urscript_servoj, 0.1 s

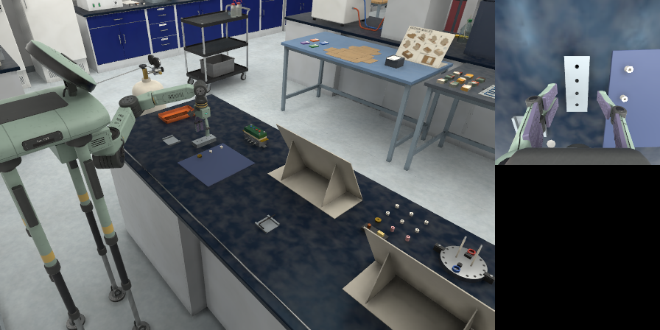R joints -53 99 81 85 81 100 149, 781 98 78, 0 0 -100, -3 -100 0, 68. Torso joints 608. Base. Camera -172 -1371 1027, 54 63 -56, 75 -66 0
servoj([-0.9263, 1.7293, 1.4151, 1.4806, 1.4218, 1.7419, 2.5955])
rq_move(110)
set_torso([0.608])
set_base([0.000, 0.000, 0.0000])

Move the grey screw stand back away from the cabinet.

servoj([-0.9299, 1.7114, 1.4304, 1.4927, 1.4371, 1.7242, 2.5922])
